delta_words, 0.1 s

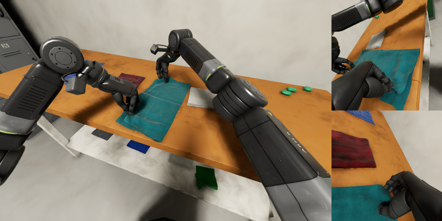R -6 296 577, 0 100 0, -51 0 86, 39, tips 15 20 125, 21 74 125, 4 74 125, -12 74 122, -28 76 109. L -119 289 297, 0 100 0, -91 0 -41, 0, tips 12 -42 125, 22 -49 125, 3 -52 126, -13 -46 122, -27 -49 109. Head -10 30. Camera 1212, 3 69 72, 100 -4 0

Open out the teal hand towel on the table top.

R left 8 down 1 near 9 ccw 8 close 7t500504499i500497500m500497500r500496500l500496500 L right 0 open 1t507464483i497518492m501511495r500500500l499499500 E499500
